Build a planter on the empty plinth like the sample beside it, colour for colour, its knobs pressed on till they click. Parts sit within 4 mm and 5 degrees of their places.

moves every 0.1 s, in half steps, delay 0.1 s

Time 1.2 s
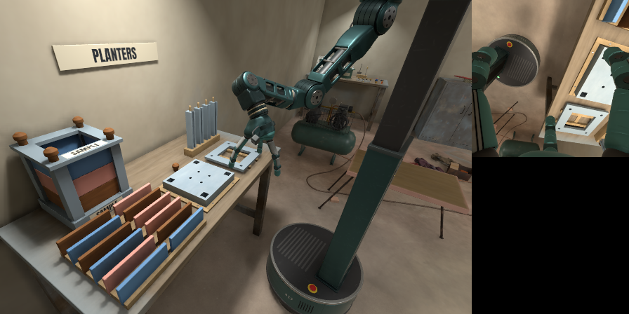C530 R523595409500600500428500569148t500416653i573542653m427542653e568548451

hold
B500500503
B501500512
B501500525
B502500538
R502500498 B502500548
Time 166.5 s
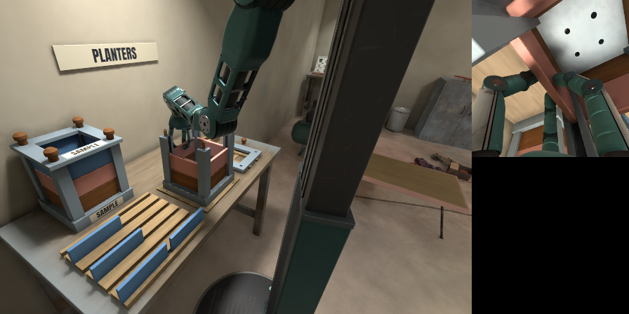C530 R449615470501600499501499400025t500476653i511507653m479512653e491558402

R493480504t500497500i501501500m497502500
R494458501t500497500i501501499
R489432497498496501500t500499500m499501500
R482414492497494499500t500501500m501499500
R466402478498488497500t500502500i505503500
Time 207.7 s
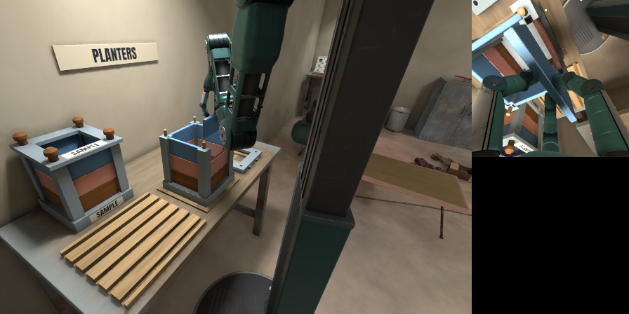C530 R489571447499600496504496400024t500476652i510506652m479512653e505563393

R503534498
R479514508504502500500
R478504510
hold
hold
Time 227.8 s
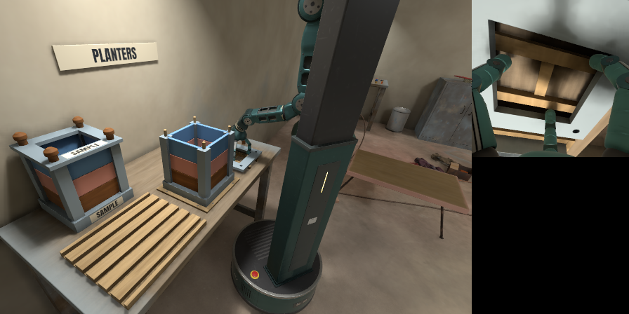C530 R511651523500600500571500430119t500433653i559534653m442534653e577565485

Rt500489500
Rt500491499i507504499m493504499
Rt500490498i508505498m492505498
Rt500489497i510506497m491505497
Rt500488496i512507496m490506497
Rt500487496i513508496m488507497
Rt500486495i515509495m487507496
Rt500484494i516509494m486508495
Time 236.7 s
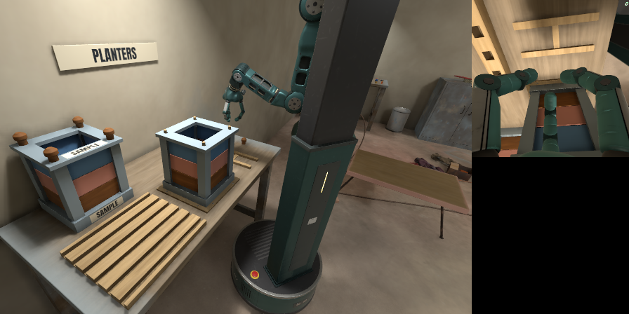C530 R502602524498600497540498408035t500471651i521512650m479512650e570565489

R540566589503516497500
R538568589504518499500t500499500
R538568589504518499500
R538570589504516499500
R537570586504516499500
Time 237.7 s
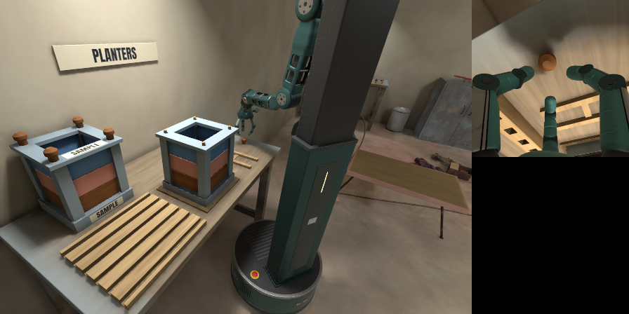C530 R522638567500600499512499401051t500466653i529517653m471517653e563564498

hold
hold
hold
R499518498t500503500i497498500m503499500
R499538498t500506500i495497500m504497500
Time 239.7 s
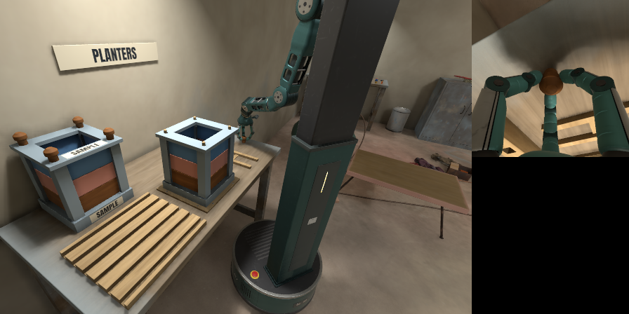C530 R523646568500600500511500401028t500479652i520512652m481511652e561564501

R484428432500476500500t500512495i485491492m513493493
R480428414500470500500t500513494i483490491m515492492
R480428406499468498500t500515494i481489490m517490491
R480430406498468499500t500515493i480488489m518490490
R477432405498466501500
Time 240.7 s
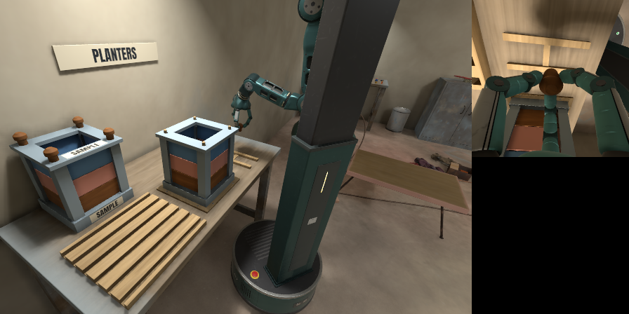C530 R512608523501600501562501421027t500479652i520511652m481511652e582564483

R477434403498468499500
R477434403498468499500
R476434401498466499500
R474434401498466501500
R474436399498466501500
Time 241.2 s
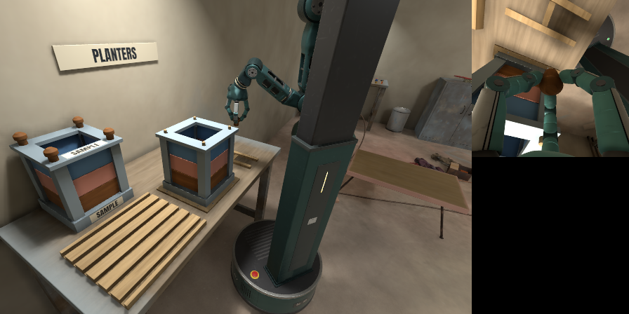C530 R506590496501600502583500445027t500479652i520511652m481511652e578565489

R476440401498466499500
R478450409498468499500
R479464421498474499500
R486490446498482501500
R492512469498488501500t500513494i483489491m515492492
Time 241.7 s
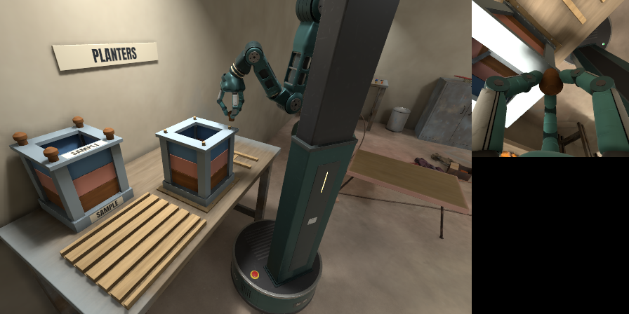C530 R501576471500600501596500472027t500479652i520511652m481511652e560564484

R498514486t500511496i485490493m513493494
Rt500510496i486490493m512494494
Ri486490493m513494494
Ri486490493m513494494
Ri486490493m513494494
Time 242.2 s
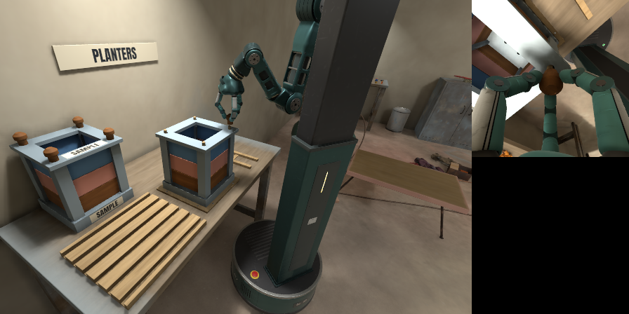C530 R500577467500600500597500477028t500479652i520512652m481511652e560564484

Ri486490493m513494494
R501502502t500517492i479486488m520490489
R501506502501500502500t500522489i473483483m526486484
R500510500502500501500t500522488i472482482m527486483
R500510500502500501500i472482482m526486484
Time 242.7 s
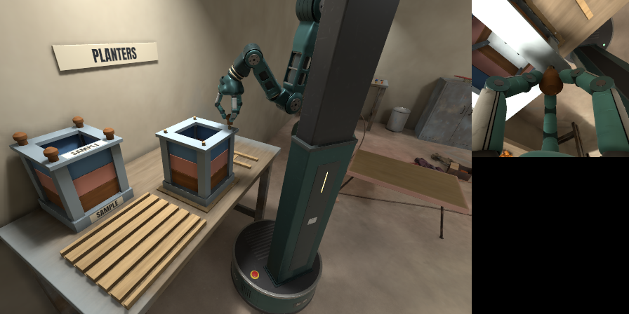C530 R500578467500600500597500477027t500479652i520511652m481511652e561564484

R500512500i473482482m526486484
R500512500i472482482m526486484
R500512500i472482482m526486484
R500512500i472482482m526486484
R500510500i472482482m526486484
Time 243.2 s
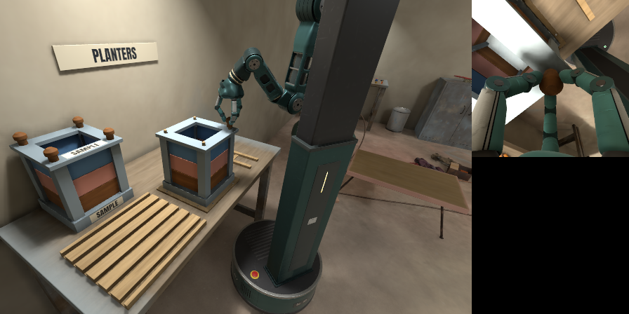C530 R500581467499600501597501477027t500480652i520511652m481511652e564565485

R500510500i473482482m526486484
R501512502i472482482m526486484
R502512501t501521489i473482482m526486484
R502516501t501524487i469480479m530485481
R501520502t501527485i466479475m533483477
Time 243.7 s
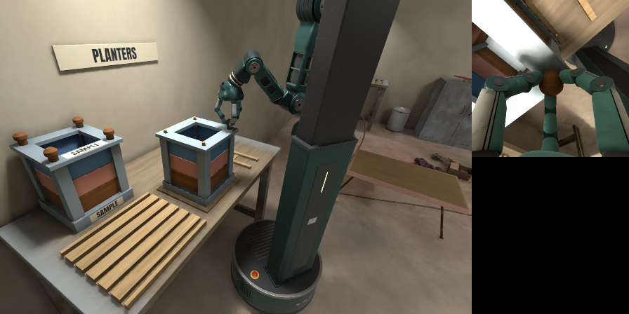C530 R499583467498600501597502477027t500480652i520511652m481511651e565565486

R501522502t501530483i464477472m535481474
R502524501t500530482
Rm535480474
hold
hold
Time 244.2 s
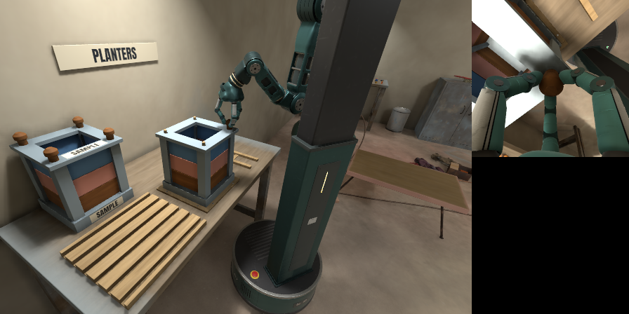C530 R499584467497600501597503477026t500480651i519511651m481511651e566565486

R502508501t500519491i476486486m523487487
R502496501t500503499i495497499m504497499
R501494502t500499500i501500500m499500500
R501488502t500499500
R502472501t500499499i501500499m499500499
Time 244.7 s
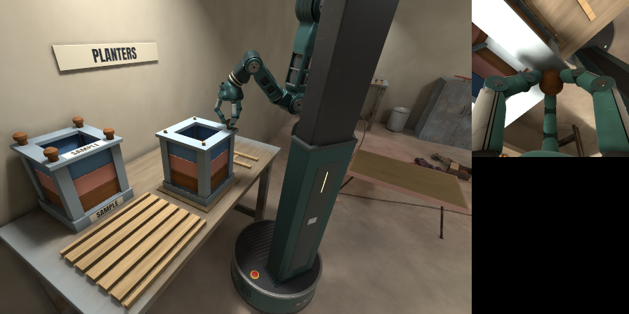C530 R499583467499600502597501477030t500478652i521512653m479512652e565565486

R501456504t500498499i501501499m499501499
R492450525500506500500t500492500i506504500m494504500
R481452555500512500500t500490501i508505501m492505501
R473466586500518500500t500491501m493504501
R468482608500524500500
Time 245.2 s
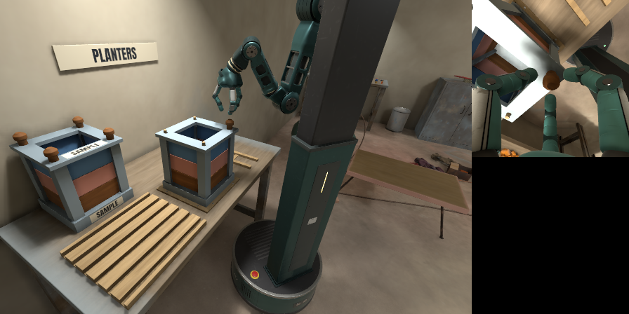C530 R497571475499600501596502471045t500469652i527515652m474515652e557564483

R467490620501526502500
R468496622501526502500
R465500621501526502500m499501500
R465500619502526501500
R464500617503526503500
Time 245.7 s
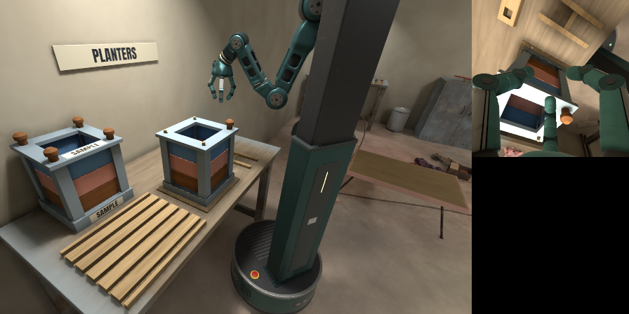C530 R488569508498600501585502448051t500466652i529517652m471517652e548562491

R465502619501526504500
R465502621501526504500
R467502618501524504500
R465502619501524504500
R465502619502526506500
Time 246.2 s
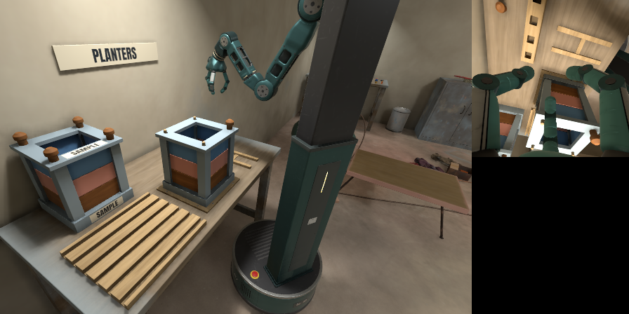C530 R479570541496600501571503429051t500466652i529517652m470517652e538557504

R465502619502526506500
R465502619502526506500
R465502619502526508500
R463502619500526508500
R465502619500526508500
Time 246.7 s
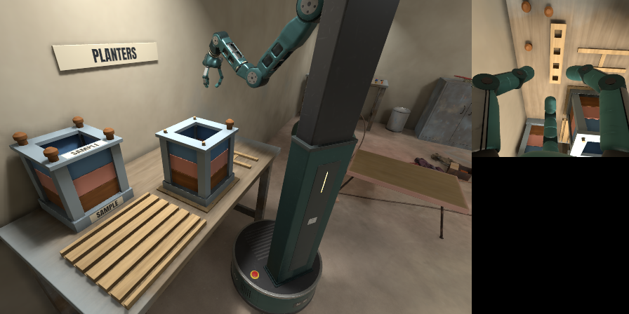C530 R469570574492600502551506414051t500466652i529517652m470517652e529548520

R464502617501524510500
R468502606501522510500
R472502590502520508500
R477502570502516508500
R480502551502510506500
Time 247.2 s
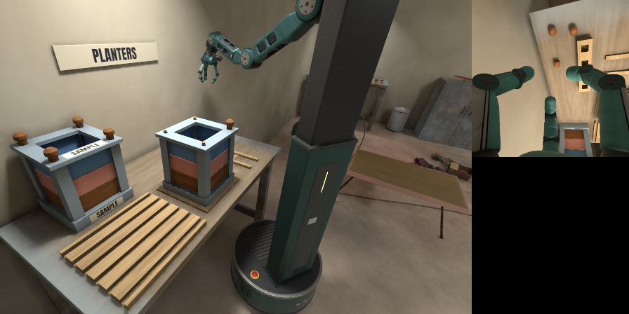C530 R462570603485599503531508405051t500466652i529517652m470517652e521531537

R488502524501506504500
R495500505
hold
hold
hold
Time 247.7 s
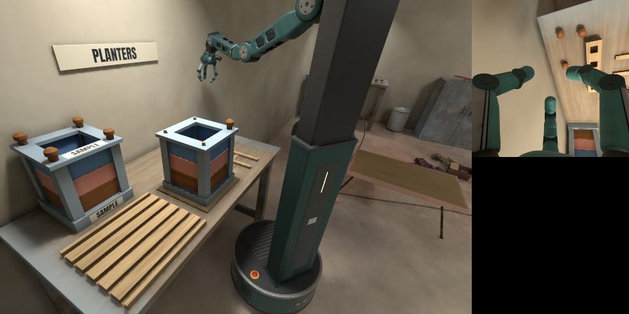C530 R460571608483598504527508404051t500466652i529517652m470517652e520524541

hold
R498500499
hold
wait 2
R500502500
R500508500e500508500
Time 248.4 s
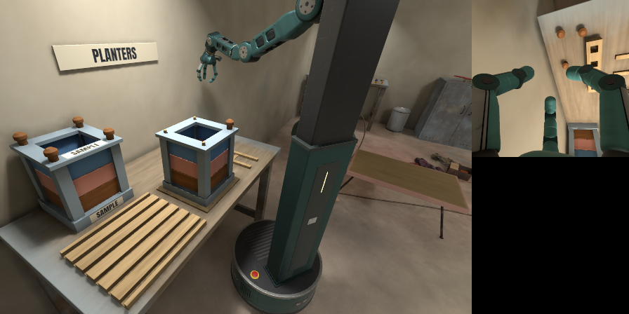C530 R459571607483598504528509404051t500466652i529517652m470517652e519524541

R500516500e500518500
R500526500e500526500
R500532500e500534500
R500540500e500540500
R500546500e500542500
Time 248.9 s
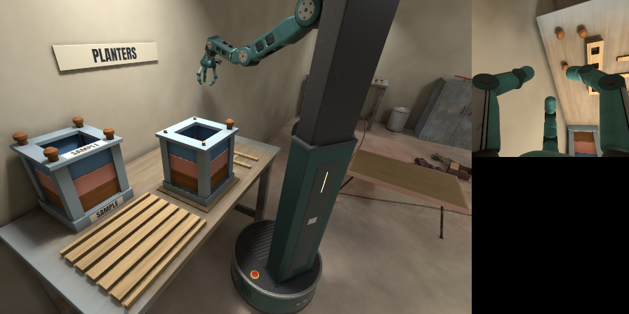C530 R459576607483598504528509404051t500466652i529517652m470517652e519530541

R500552500e500542500
R500546500e500542500
R500542500e500542500
R500540500e500542500
R500542500e500542500
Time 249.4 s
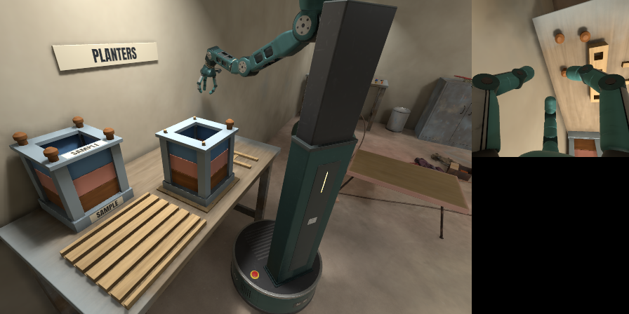C530 R459589607483598504528509404051t500466652i529517652m470517652e519541541

R500542500e500542500
R502542499e500542500
R502540499e500540500
R500538500e500538500
R500538500e500538500
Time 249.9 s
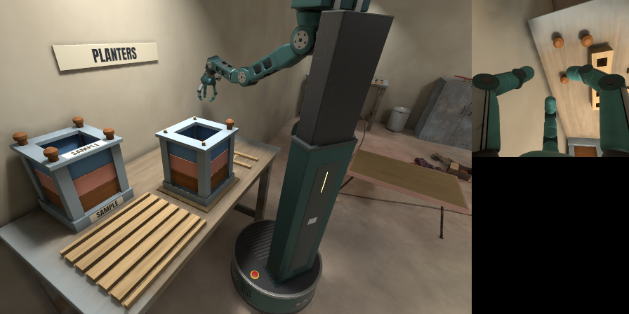C530 R459601607483598504528509404051t500466652i529517652m470517652e520553541

R500536500e500538500
R500536500e500538500
R500538500e500540500
R500540500e500540500
R500542500e500540500
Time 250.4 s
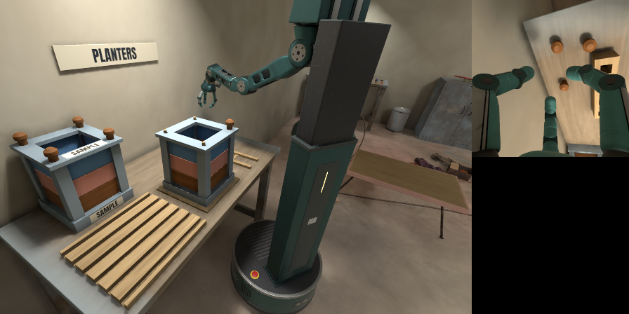C530 R459611607483598504528509404051t500466652i529517652m470517652e520563541

R500540500e500540500
R500538500e500542500
R500542500e500542500
R500542500e500542500
R500540500e500542500
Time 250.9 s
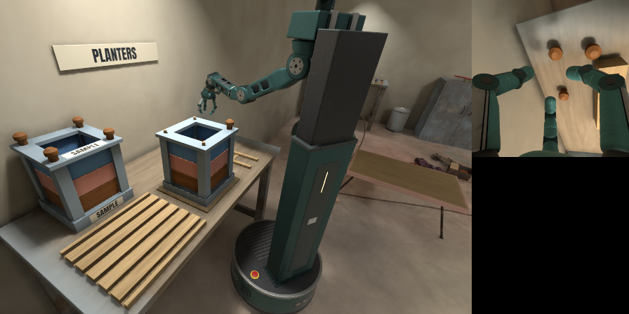C530 R459623607483598504528509404051t500466652i529517652m470517652e519575541

R500542500e500542500
R500542500e500542500
R500540500e500542500
R500538500e500542500
R500534500e500542500
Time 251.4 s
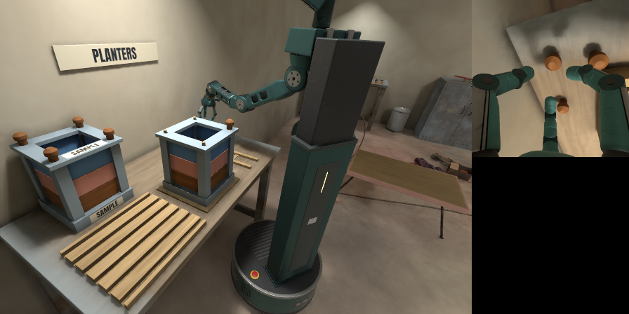C530 R459634607483598504528509404051t500466652i529517652m470517652e519586541

R500526500e500536500
R500516500e500522500
R500508500e500508500
hold
hold
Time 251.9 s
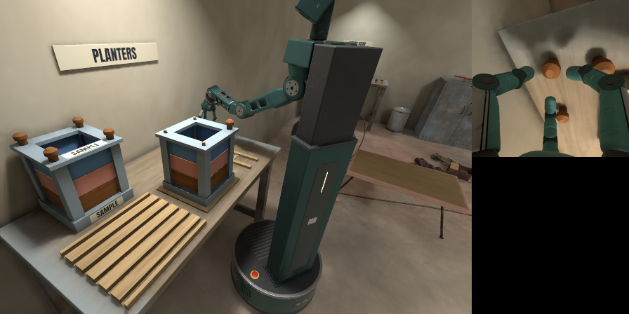C530 R459640607483598504528509404051t500466652i529517652m470517652e519594541

R500504500t500501500
R498522501t500505500i496498500m503498500
R496538501
R494542502t500505500i496497500m503498500
R494538502t500505500i496497500m503498500
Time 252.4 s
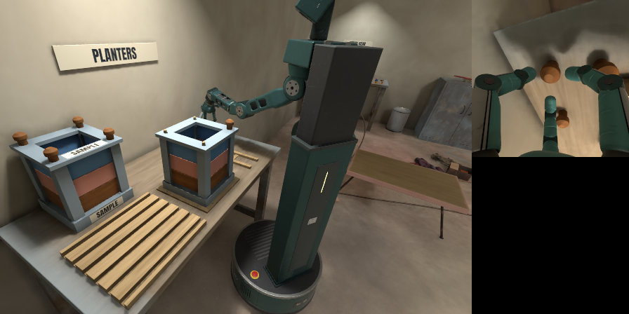C530 R459645607483599504528508404046t500470652i527515652m472516652e519594541

R496526501t500505500i496498500m503498500
R498512501t500505500i496497500m503498500
R500504500t500505500i496497500m503498500
Rt500505500i496497500m503498500
Rt500501500i499500500m503498501
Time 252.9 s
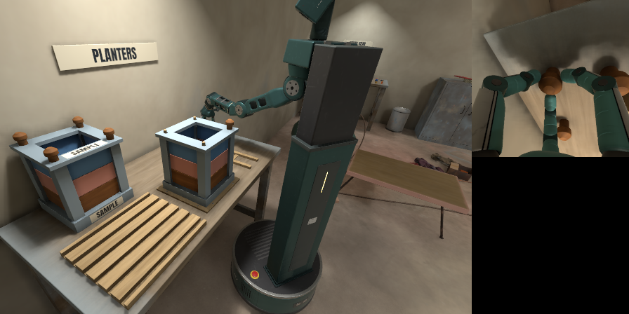C530 R458651608483598504528509404034t500477653i521512653m476514652e519593541

Rt500501499i499499499m501500500
Rt500506497i491495496m507496497
Rt500512494i485491492m513492493
Rt500511496i486492494
hold
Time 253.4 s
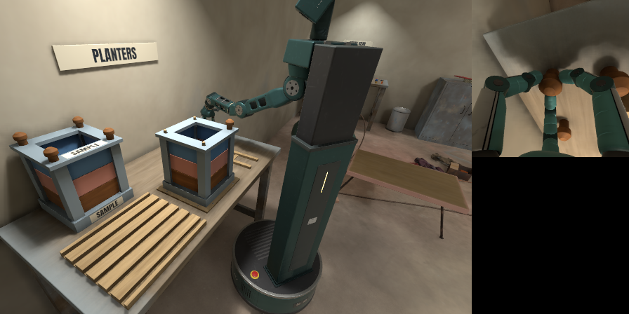C530 R458651608483598504528509404029t500479652i519511652m478513652e519593541

Rm512493495
hold
hold
R500496500
R500484500e500484500
R500468500e500466500
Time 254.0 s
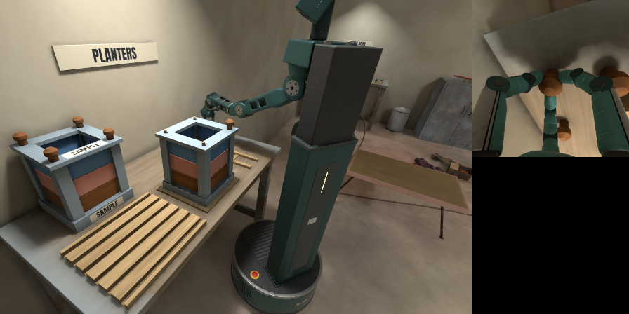C530 R458650608483598504528509404028t500480652i519511652m479512652e519593541

R500454500e500458500
R499450498e500460500
R499454498e499462498
R500460500e500462500
R500462500e500462500
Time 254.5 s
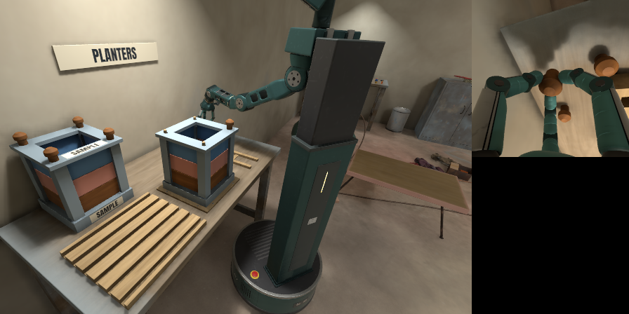C530 R458639607483598504528509404028t500480652i519511652m479512652e519583541

R500464500e500462500
R500470500e500460500
Re500472500
hold
hold
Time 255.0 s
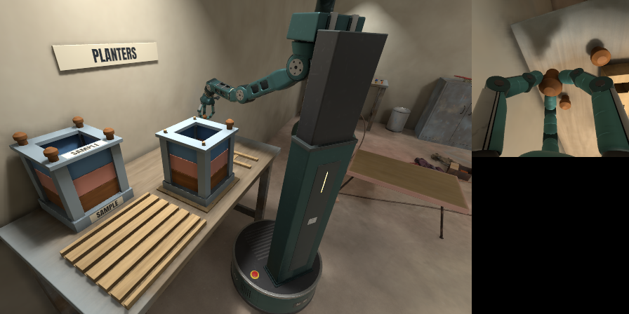C530 R458631608483598504528509404028t500480652i519511652m479512652e519573541

R501498502
hold
R499496498
R495486489495508503500
R487474474489518507500
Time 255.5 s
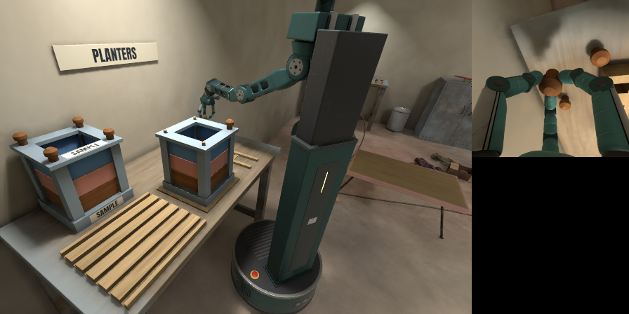C530 R458631608483598504528509404028t500480652i519511652m479512652e519573541

R474468455482530511500
R462468435472544513500
R453472423468554512500
R452476418468560511500t500511495i486492493m513492494
R451480414468562511500m514491493
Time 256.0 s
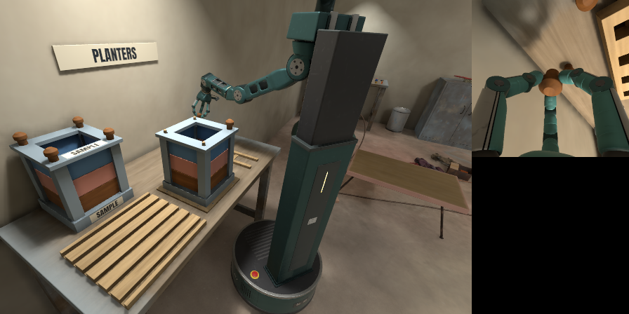C530 R450623593472596492494490401028t500480652i519511652m479512652e514572537

R450480412469564508500t500512495i485491492m515491493
R450482412468566504500t500513494i483490491m517490492
R450486412468566502500t500514494i482489490m517489491
R452484411471564501500
R452484411471564499500
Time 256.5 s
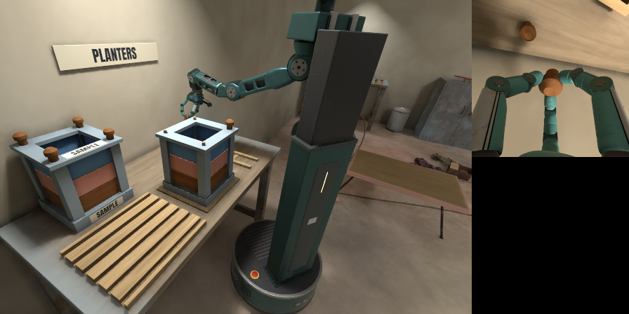C530 R435618569459590486441462429028t500480652i519511652m479512652e504566529

R454484411473566499500
R456482410472568497500
R458482410474568496500
R460480411476566496500
R464480410476566496500
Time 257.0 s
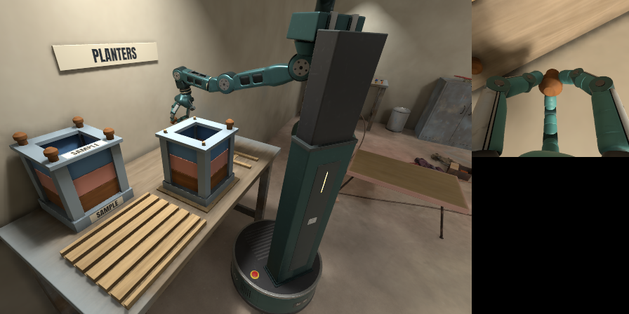C530 R423613544453588492413452489028t500480652i519511652m479512652e495556520

R468478409476568494500
R474474408477568491500
R480468406479568489500
R485464405478568487500
R493460401479568485500
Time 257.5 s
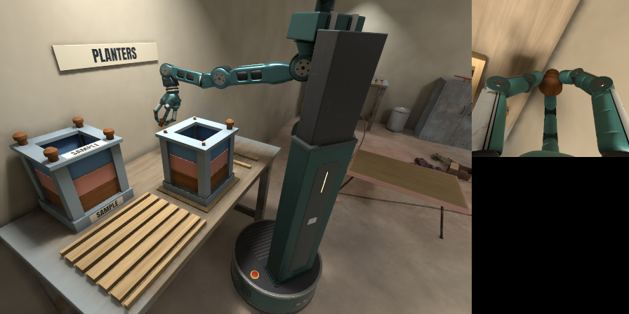C530 R414607518458591503423463552028t500480652i519511652m479512652e489548509

R502456398480566480500
R510452396480564478500
R518448396480562478500
R529446397481560476500
R538444401483554475500
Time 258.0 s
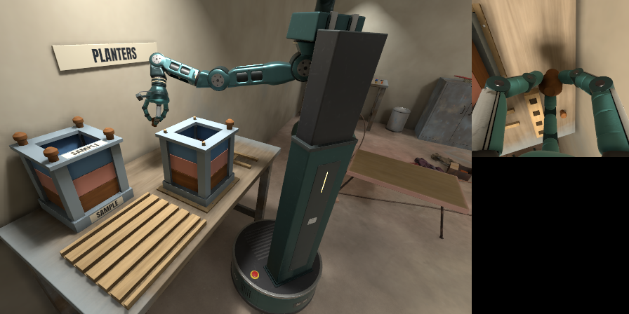C530 R416594490478597506466487593028t500480652i519511652m479512652e487548496

R545442402483550475500
R551446402483544475500
R554448407483540475500
R554456416485534475500
R552470429490526478500
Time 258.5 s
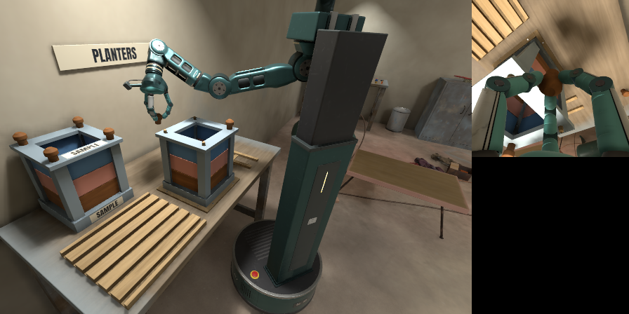C530 R429579462501600495509505599028t500480652i519511652m479512652e488553485

R539492451494516485500t500512495i485491492m515490493
R524512473496508491500t500509496i488492494m512492494
R512514489m512492494
Rm512492494
Ri488492494m512492494
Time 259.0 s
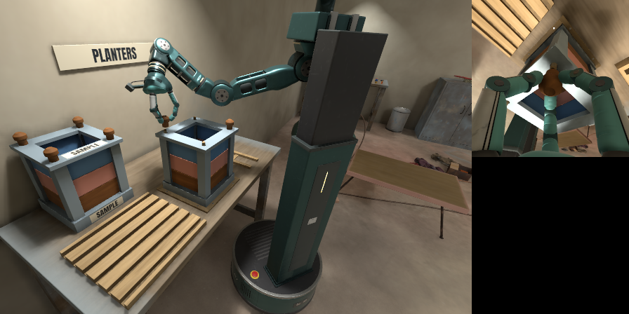C530 R438577450512599488524509597028t500480652i519511652m479512652e490558480

R501500502i488492494m512492494
hold
hold
hold
R501500502
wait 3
Rt500515493i482489490m518488490
R499504496t500521490i475485484m525484485
R497508495502502501500t500521489i474484483m525484484
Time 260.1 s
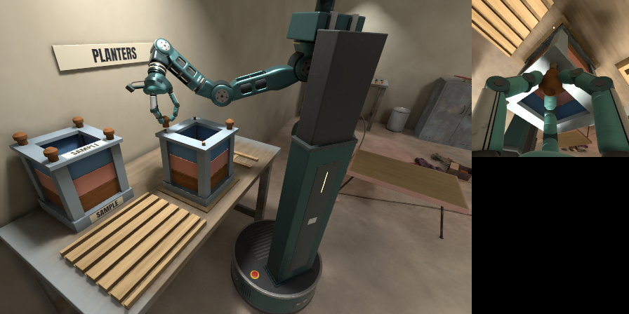C530 R438577450513599488523509597028t500480652i519511652m479512651e490558480

R497510495i474484483m525484484
R499510498502500501500i474484483m525484484
R500512500i474484483m525484484
R500510500
R500510500
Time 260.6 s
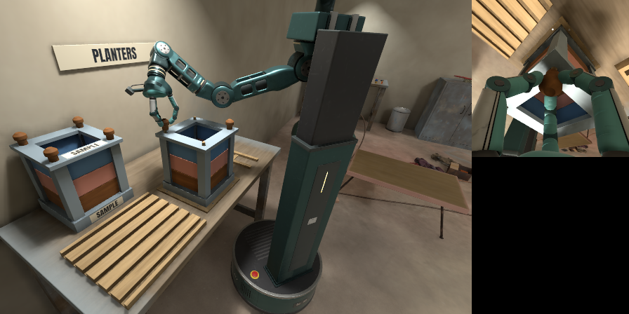C530 R438580449512599490524507597027t500480652i518511652m479512651e491560479

R502512501t500522489i473483482m527483483
R502516499t500525486i470482478m530481479
R500512500i470482478m530481479
R502510499i470482478m530481479
R502512499t500526485i468481477m532480478
